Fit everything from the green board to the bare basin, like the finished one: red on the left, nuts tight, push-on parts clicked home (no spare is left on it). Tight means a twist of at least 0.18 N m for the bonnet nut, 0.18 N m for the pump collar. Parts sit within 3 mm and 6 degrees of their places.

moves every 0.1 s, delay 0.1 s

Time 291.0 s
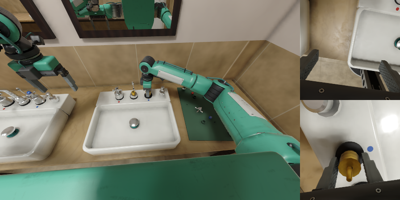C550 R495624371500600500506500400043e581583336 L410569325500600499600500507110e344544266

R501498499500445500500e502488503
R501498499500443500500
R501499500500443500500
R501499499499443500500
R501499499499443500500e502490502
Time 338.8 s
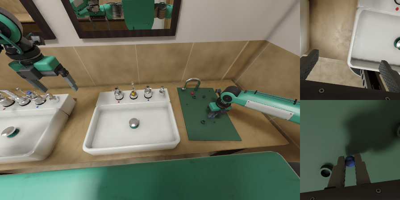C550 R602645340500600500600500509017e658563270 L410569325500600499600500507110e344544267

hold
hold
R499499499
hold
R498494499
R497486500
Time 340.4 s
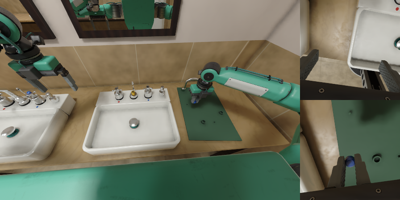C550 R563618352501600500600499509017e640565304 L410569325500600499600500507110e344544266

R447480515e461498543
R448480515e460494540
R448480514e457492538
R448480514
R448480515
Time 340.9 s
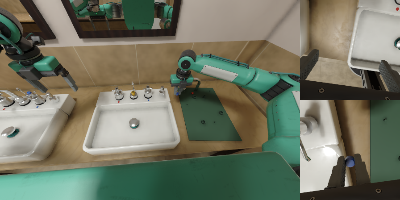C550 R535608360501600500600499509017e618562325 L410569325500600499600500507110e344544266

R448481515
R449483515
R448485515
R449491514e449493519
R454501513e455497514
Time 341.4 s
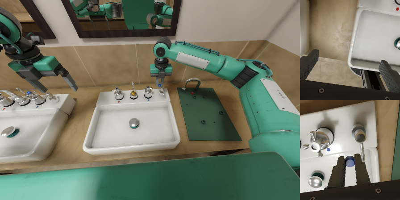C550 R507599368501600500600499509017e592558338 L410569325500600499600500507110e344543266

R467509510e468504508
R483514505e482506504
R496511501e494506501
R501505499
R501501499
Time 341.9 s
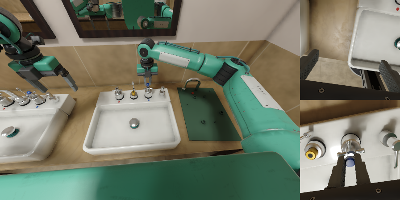C550 R495604371501600500600499509017e583560340 L410569325500600499600500507110e344543266

hold
hold
hold
R502499499
R503499499
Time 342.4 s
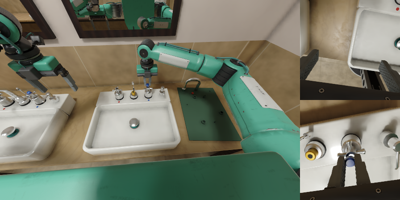C550 R495604371500600500600500509017e583560340 L410569325500600499600500507110e344544266

R503499498
hold
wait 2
R501500500
R501502500
R501504500
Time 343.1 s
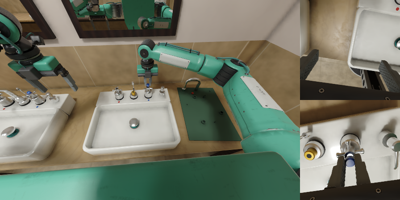C550 R496604371500600500600500509017e583560340 L410569325500600499600500507110e344544266

R501504499
R501505499
R502505499
R502507499
R501508500
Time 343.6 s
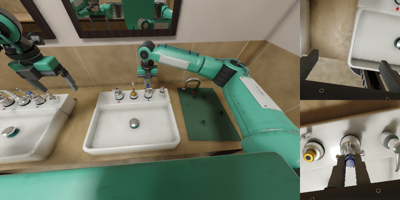C550 R496606372500600500600500509017e583562340 L410569325500600499600500507110e344544266

hold
R501502499
hold
hold
R501499499
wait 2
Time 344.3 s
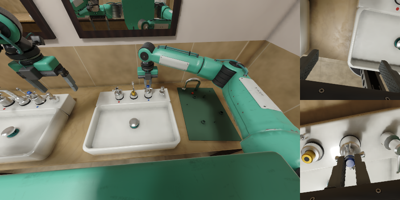C550 R496607371500600500600500509017e583562340 L410569325500600499600500507110e344544266

hold
R501499499500500500516
hold
hold
hold
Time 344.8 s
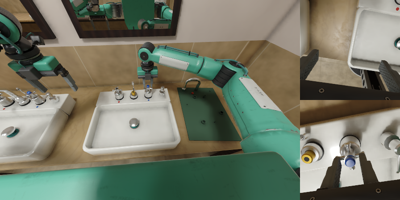C550 R496607371501600500600499509033e583562340 L410569325500600499600500507110e344544266

R501498499
R501492499
R503486500
R511482504500497501500
R521483509500494501500
R525489511500489500500
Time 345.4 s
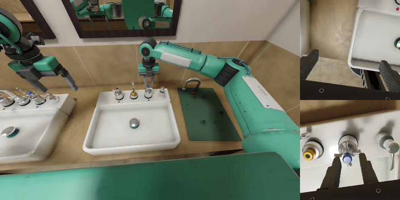C550 R500601373500600500599500513033e587559340 L410569325500600499600500507110e344544266

R525497511500484500506
R526502511500481500500
R530503513500481500500
R534503515500481500500
R535503516500481500500e521498492
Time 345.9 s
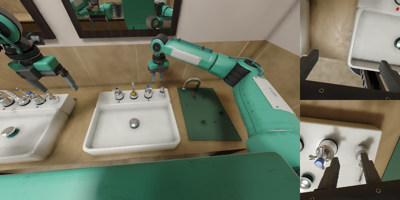C550 R514602381500600500590500544039e596560337 L410569325500600499600500507110e344544266

R535504516501481500500
R534504515501481500500
R534504515500481500500
R534503515500482500500
R534504515500482500500
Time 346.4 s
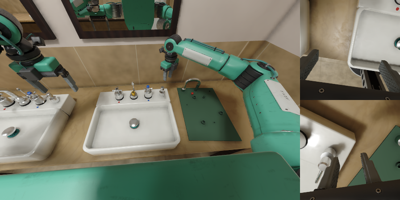C550 R531605389500600500570500571039e606560333 L410570325500600499600500507110e344544266

R534504515500481500500
R534504515500481500500
R534504515500481500500
R534503515501481499500e509498495
R534503515501481499500e508495496
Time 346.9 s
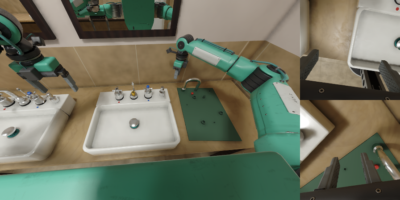C550 R548607398500600500542500591039e612560329 L410570325500600499600500507110e344544266

R534503515500481500500
R531503514500481500500
R527502512500481500500
R523503509500482500500
R523505509501486500500
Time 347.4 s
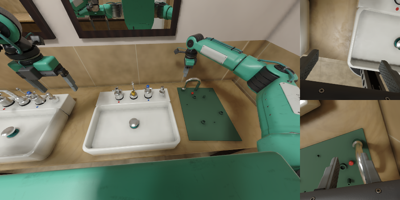C550 R563609406500600499509501600039e615559327 L410569325500600499600500507110e344544266

R523507510501491500500
R516509507
R507511502
hold
R500502499
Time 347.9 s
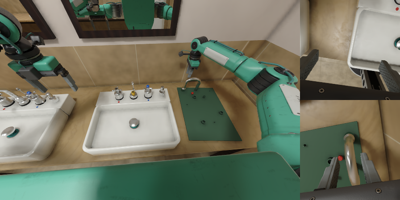C550 R570613409500600500501500600039e616561327 L410569325500600499600500507110e344544266

hold
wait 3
R499499499
hold
hold
hold
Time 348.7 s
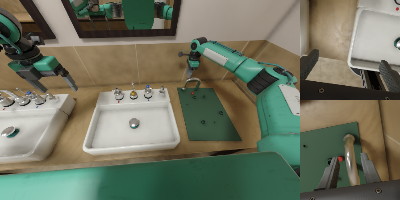C550 R569613409500600500501500600039e616561327 L410569325500600499600500507110e344544266

R500506498500499500500
R500515497500498499500
R501526497
R501533497e497513500
R501536498e497514499
R501534499e494514502
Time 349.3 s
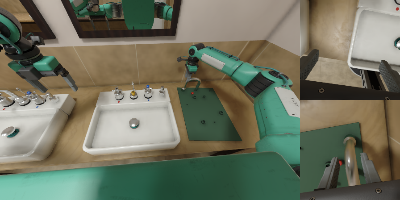C550 R570625408501600500499500600039e615567326 L410569325500600499600500507110e344544266

R500525499
R500515499
R501507499
hold
hold
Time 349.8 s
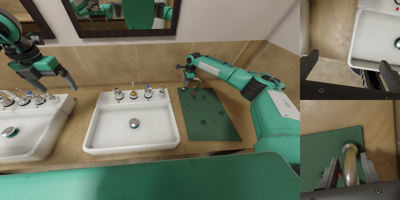C550 R570635408501600500499500600039e614570326 L410569325500600499600500507110e344544266

R500499498500500500461
hold
hold
hold
R501498499
R501492499
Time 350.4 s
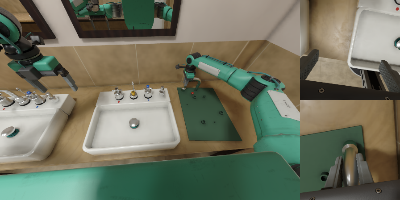C550 R569635408501600500499500600023e615570326 L410569325500600499600500507110e344544266

R500485499
R500482499
R500484499
R500490499
hold
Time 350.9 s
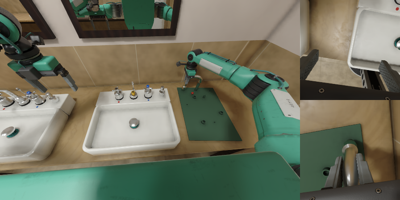C550 R570629408500600500499500600023e615568326 L410569325500600499600500507110e344544266

hold
R500498499
R500496499
R499489499
R496480497
R487467494
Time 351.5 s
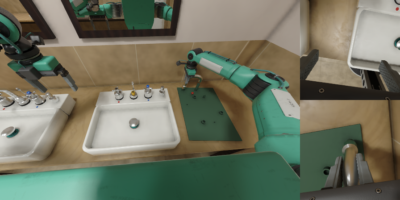C550 R569627408500600500499500600023e615566326 L410569325500600499600500507110e344544266

R478458490e496483504
R471460488500503500500e492483507
R469469487500508500500e491489506
R472479489500513500500e490494506
R477484490500517500500e490496506
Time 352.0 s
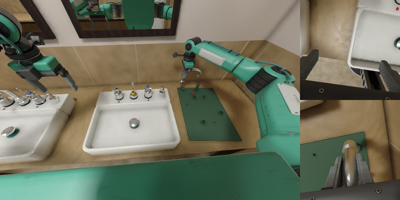C550 R556610403500600500507500600023e613560328 L410569325500600499600500507110e344544266

R476486489500519500500e490494506
R472484487500519500500
R465482485500519500500
R459480484500519500500
R455481482500519500500
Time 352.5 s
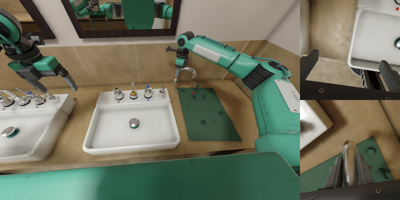C550 R541602397500600500540499592023e607557332 L410569325500600499600500507110e344544266

R455480481500519500500
R456480482500519500500e475490511
R456480482500520500500
R456480481500520500500
R456480481500519500500
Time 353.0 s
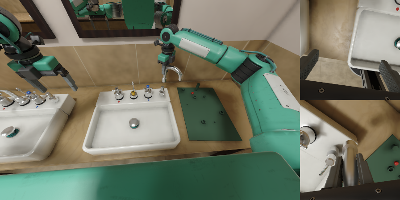C550 R517592388501600501570499572023e594552338 L410569325500600499600500507110e344543266

R456480481499519501500
R456480482500519501500
R459481483500519500500e465489507
R461484483500520500500e468489505
R467488485500520500500e473492503
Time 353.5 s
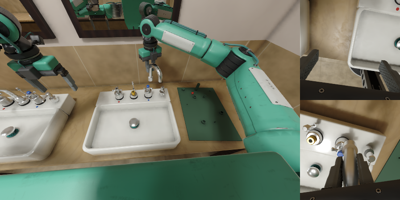C550 R495583378501600500590499544023e577547341 L410569325500600499600500507110e344543266

R473492488500520501500e475495503
R479496491500519500500
R480499491500518500500
R473510487500512500500
R467522485
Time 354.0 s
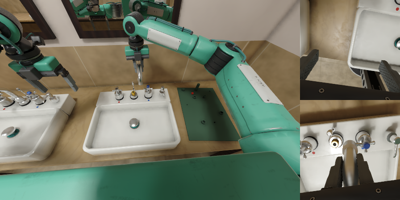C550 R481582373501600500599499511023e566547342 L410569325500600499600500507110e344544266

R472533487
R484538492
R495531496e496516500
R500519498e498508500
R501507499
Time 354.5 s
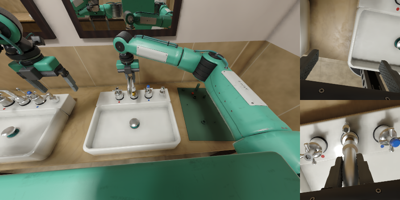C550 R471598369501600500600499509023e560555342 L411569325500600499600500507110e344544266

hold
hold
hold
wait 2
R502498499
R503498498
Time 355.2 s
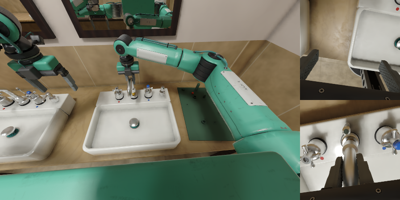C550 R471599369501600500600499509023e560555343 L411569325500600499600500507110e344543266

hold
hold
hold
R501499499
R501501499500499501500
R501503499
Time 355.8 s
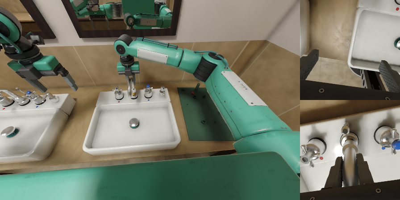C550 R471599369501600500600499509023e561555343 L411569325500600499600500507110e344543266

R501504499499499500500
R501504499
R501504499
R501505499
R502505499
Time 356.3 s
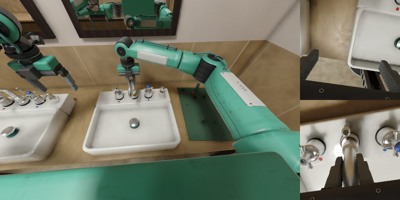C550 R471602369500600500599500511023e560557343 L411569325500600499600500507110e344543266

R502504499
R501504499
R501504499
R501504499
R501503499
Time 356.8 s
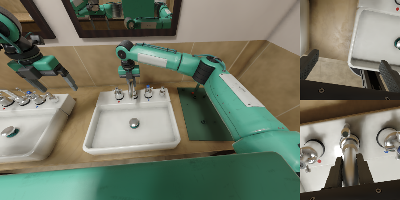C550 R471605369500600500599500511023e561558342 L411569325500600499600500507110e344543266

hold
hold
R501503499
R501505499
R502508499
R502511499
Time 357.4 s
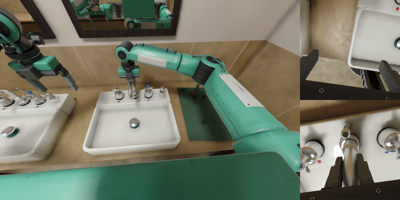C550 R471605369500600500599500511023e560559343 L410569325500600499600500507110e344544267

R501513499500500500500
R501514499
R501515499
hold
hold
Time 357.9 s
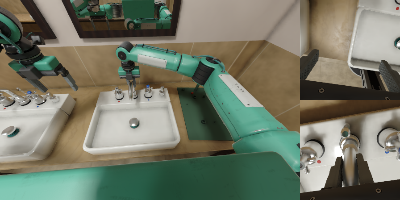C550 R471606370500600500599500511023e560559343 L410569326500600500600500507110e344544267

R502515499
hold
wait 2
R501502499
R501504499
R501501498
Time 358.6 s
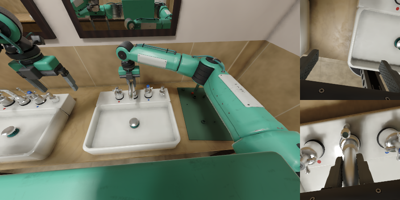C550 R471605369500600499599500510023e560559343 L410569325500600499600500507110e344544267

R502497498
R502496498
hold
hold
R501497498501500500513
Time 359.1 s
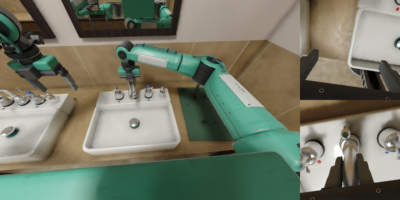C550 R471605368500600499599500510023e561559342 L411569325500600499600500507110e344543266

hold
hold
hold
R501495500
R501487500
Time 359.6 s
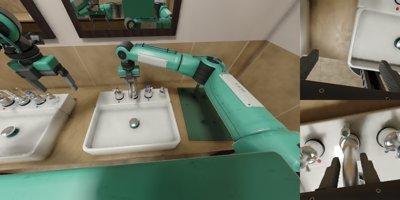C550 R471604369500600500599500510036e561558342 L410569325500600499600500507110e344543266

R501473499
R501457499
R502447499e494470500
R505445499e496468499
R516454502e510463497
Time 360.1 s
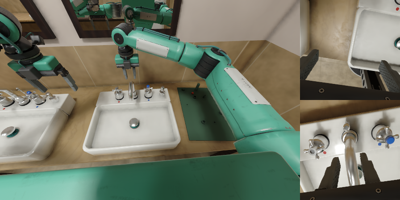C550 R472583369500600500599500510036e560547342 L411569325500600499600500507110e344544266

R533474506e527475497
R547494510
R550513511
R551522511
R549524510
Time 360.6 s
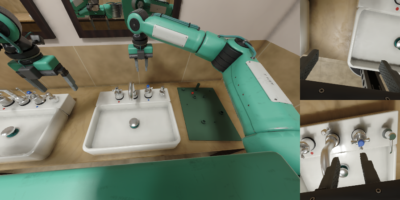C550 R493581374500600500599500510036e579544341 L410569325500600499600500507110e344543266

R548524510e540513492
R550524510500501500500
R551524510
R550524510
R550525511
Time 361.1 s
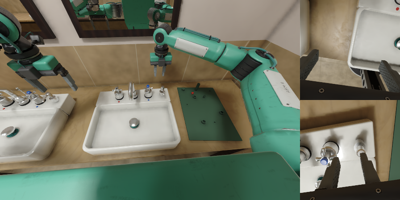C550 R518594380500600500600500510036e600552335 L410569325500600499600500507110e344543266

R549524510
R550524510e530509485
R550523510
R550523511
R550524511
